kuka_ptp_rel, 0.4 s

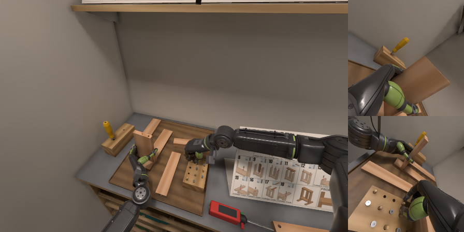R joints 69 58 -91 105 74 -38 -1, 472 -190 67, 0 0 -100, 65 76 0, 5, tips 15 33 124, 16 61 126, 7 44 74, -10 40 66, -22 39 59. L joints 14 6 -44 83 103 43 1, 571 14 99, 80 -59 0, -59 -80 0, 87, tips 15 5 124, 21 -105 125, 4 -89 126, -12 -93 122, -29 -97 106. Torso joints 453. Base. Head -13 38. Camera 107 -21 635, 77 -17 -61, -22 -98 0

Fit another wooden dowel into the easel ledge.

R: PTP_REL {A1 -0.20, A2 0.01, A3 -0.05, A4 -0.06, A5 -0.14, A6 0.20, A7 -0.02}
R: GRIP(2.9)
R: SET_thumb({thumb_x 0.0, thumb_y 1.9, thumb_z 0.5})
R: SET_index({index_x 0.0, index_y -3.0, index_z 0.0})
R: SET_middle({middle_x 0.0, middle_y -0.1, middle_z 1.2})
L: GRIP(71.3)
